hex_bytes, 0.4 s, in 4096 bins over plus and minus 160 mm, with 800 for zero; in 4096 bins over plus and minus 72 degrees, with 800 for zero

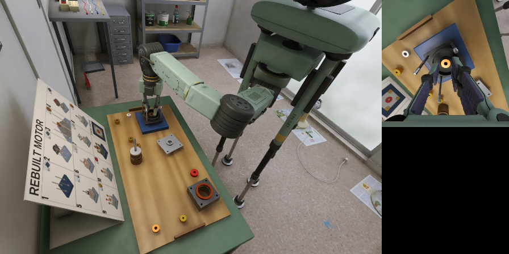R -95 554 659, 0 100 0, 100 0 -8, 25. Base. Camera 646, 10 69 71, 99 -14 0

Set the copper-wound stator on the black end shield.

70E8B652B7FC7FC7B8760800800800
